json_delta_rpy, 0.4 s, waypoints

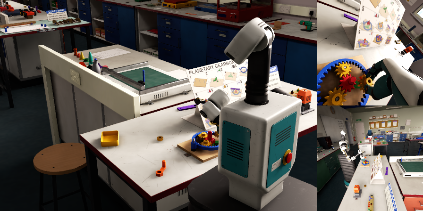R 423 -420 87, 0 0 -100, 42 -91 0, 15, tips 14 32 124, 23 62 124, 6 62 125, -10 43 56, -22 42 51. Base. Camera -546 894 885, 67 -64 -38, -70 -71 -3

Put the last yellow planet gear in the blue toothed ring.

{"arm": {"position": {"x": 0.9, "y": -0.8, "z": -9.2}, "grip": 0.00, "thumb": {"thumb_x": -0.1, "thumb_y": 7.0, "thumb_z": -1.9}, "index": {"index_x": -0.5, "index_y": -2.9, "index_z": -0.8}, "middle": {"middle_x": -0.1, "middle_y": -5.0, "middle_z": -2.0}, "ring": {"ring_x": -0.3, "ring_y": -0.5, "ring_z": 0.3}, "little": {"little_x": 0.4, "little_y": 0.0, "little_z": 0.1}}, "base": {"forward": -0.1, "left": -0.2, "turn_left": 0.0}}
